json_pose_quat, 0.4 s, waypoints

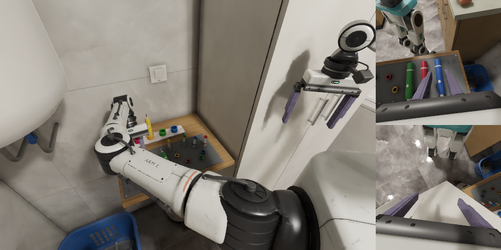R 440 7 270, 0 0 -100, 0 100 0, 128. L 309 584 49, -44 -32 -84, -59 81 0, 41. Base. Camera -83 301 631, 75 16 -64, 21 -98 0
{"right": {"position": [0.440, 0.007, 0.270], "rotation": [0.000, 0.000, 1.000, 0.000], "gripper": 0.128}, "left": {"position": [0.309, 0.584, 0.049], "rotation": [0.270, 0.295, -0.912, 0.088], "gripper": 0.041}, "base": [0.000, 0.000, 0.000]}

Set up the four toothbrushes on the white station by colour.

{"left": {"position": [0.308, 0.585, 0.018], "rotation": [0.269, 0.295, -0.913, 0.087]}}
